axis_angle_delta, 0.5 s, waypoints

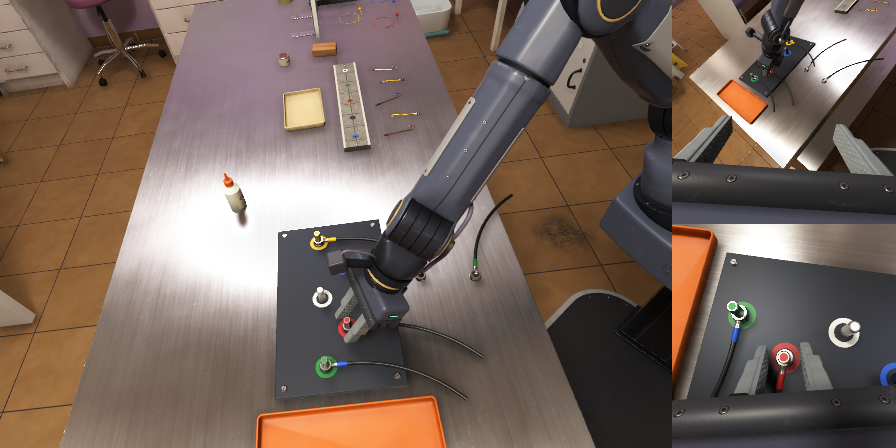R 613 -378 26, 49 -18 -85, -35 -94 -1, 34. L 404 6 308, 28 -75 -60, -93 -6 -36, 110. Camera 764 -116 654, -33 -54 -78, -77 63 -11

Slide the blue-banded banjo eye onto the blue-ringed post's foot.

right position: 0.4 0.2 3.7; rotation: 0.28 -0.91 -0.29 0.1
left position: 0.0 0.0 0.0
